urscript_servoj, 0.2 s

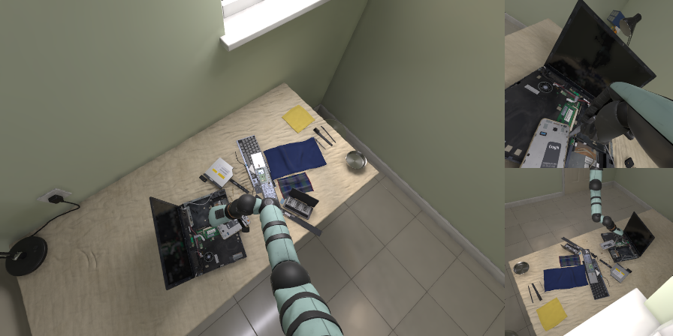R joints 26 17 51 -68 -44 -36, 421 17 875, 8 6 -99, 37 92 9, 0, tips 16 39 124, 21 54 126, 5 50 124, -12 43 55, -28 40 51. Torso joints 596. Base. Camera 246 -34 1777, 31 -22 -93, -59 -81 0
servoj([0.4611, 0.2927, 0.8838, -1.1841, -0.7607, -0.6345])
rq_move(255)
set_thumb([0.016, 0.039, 0.124])
set_index([0.021, 0.054, 0.126])
set_middle([0.005, 0.050, 0.124])
set_ring([-0.012, 0.043, 0.055])
set_little([-0.028, 0.040, 0.051])
set_torso([0.596])
set_base([0.000, 0.000, 0.0000])

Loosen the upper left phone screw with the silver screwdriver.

servoj([0.4374, 0.4145, 0.6746, -1.2362, -0.8319, -0.8396])
set_thumb([0.016, 0.054, 0.118])
set_index([0.020, 0.040, 0.120])
set_middle([0.005, 0.047, 0.123])
set_ring([-0.012, 0.042, 0.056])
set_little([-0.027, 0.040, 0.051])
